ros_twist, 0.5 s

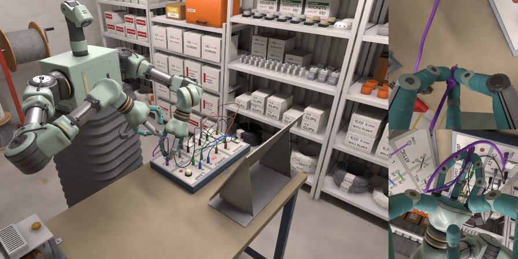R 462 -97 307, 38 52 -76, -81 59 0, 41, tips 0 -29 133, 24 14 132, -25 14 133. L 478 -67 186, -16 -41 -90, 29 85 -44, 7, tips 0 10 146, 11 -6 146, -11 -6 146. Base. Camera 1012 -833 841, -41 76 -50, 88 47 -1

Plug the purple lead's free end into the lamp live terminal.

right_twist: {linear: {x: -0.014, y: -0.020, z: 0.025}, angular: {x: 0.00, y: 0.00, z: 0.00}}
right_gripper: {position: 0.044}
right_thumb: {thumb_x: 0.000, thumb_y: -0.002, thumb_z: 0.000}
right_index: {index_x: 0.000, index_y: 0.000, index_z: 0.000}
right_middle: {middle_x: 0.000, middle_y: 0.000, middle_z: 0.000}
left_twist: {linear: {x: -0.001, y: 0.020, z: 0.001}, angular: {x: 0.04, y: -0.01, z: -0.01}}
left_gripper: {position: 0.010}
left_thumb: {thumb_x: 0.000, thumb_y: 0.000, thumb_z: 0.000}
left_index: {index_x: 0.000, index_y: 0.000, index_z: 0.000}
left_middle: {middle_x: 0.000, middle_y: 0.000, middle_z: 0.000}
cmd_vel: {linear: {x: 0.000, y: 0.000}, angular: {z: 0.000}}
